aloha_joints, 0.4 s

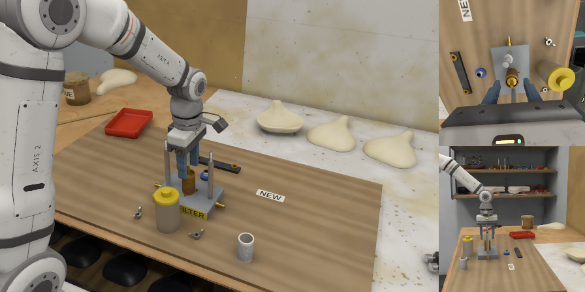R joints 10 14 116 0 50 -99, 493 -79 114, 1 0 -100, -100 1 -1, 50. Torso joints 348. Base. Camera -181 -424 657, 79 31 -54, 38 -92 3
[0.180, 0.240, 2.030, -0.002, 0.866, -1.735, 0.46, 0.348, 0.000, 0.000, 0.000]

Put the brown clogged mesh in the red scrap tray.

[0.180, 0.276, 2.055, -0.003, 0.805, -1.734, 0.46, 0.348, 0.000, 0.000, 0.000]
